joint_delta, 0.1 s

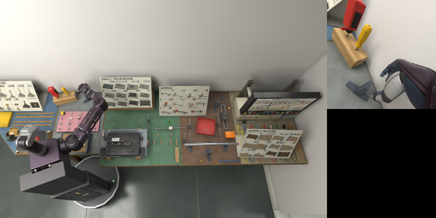R joints 88 50 -105 81 75 -39 27, 610 -248 911, 0 0 -100, 97 23 0, 27, tips 12 12 104, 12 67 105, 5 37 63, -8 34 56, -18 33 50. Torso joints 666. Base. Camera -486 -550 2472, 40 -17 -90, -36 -93 1

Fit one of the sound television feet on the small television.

R481480473480483539522501t500500500i500500500m500500500r500500500l499500500 T501 B500500500
